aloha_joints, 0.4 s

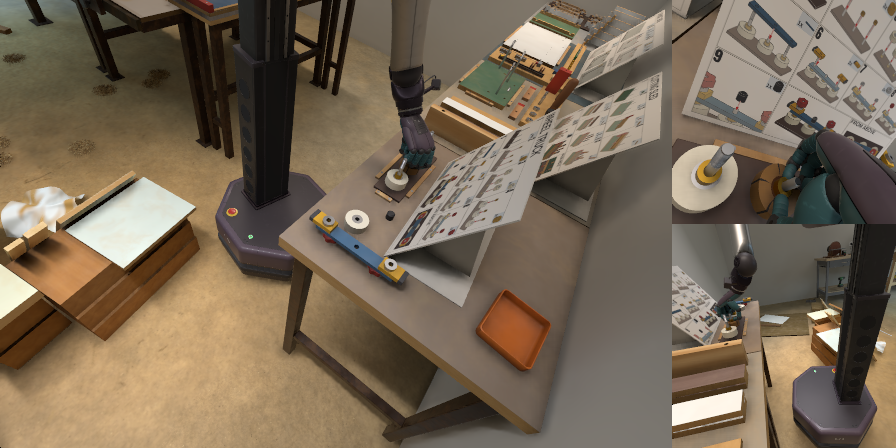R joints 14 87 28 107 23 -55 -37, 469 97 855, 0 0 -100, 100 -9 0, 8, tips 17 28 106, 18 58 107, 6 43 73, -10 40 65, -21 39 59. Torso joints 928. Base. Camera 794 -558 1412, -39 49 -78, 62 76 17
[0.240, 1.517, 0.497, 1.868, 0.399, -0.958, -0.640, 0.08, 0.017, 0.028, 0.106, 0.018, 0.058, 0.107, 0.006, 0.043, 0.073, -0.010, 0.040, 0.065, -0.021, 0.039, 0.059, 0.928, 0.000, 0.000, 0.000]

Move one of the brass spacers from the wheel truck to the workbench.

[0.244, 1.455, 0.510, 1.923, 0.433, -0.956, -0.647, 0.03, 0.017, 0.031, 0.105, 0.019, 0.055, 0.105, 0.006, 0.043, 0.069, -0.010, 0.040, 0.061, -0.021, 0.039, 0.054, 0.928, 0.000, 0.000, 0.000]
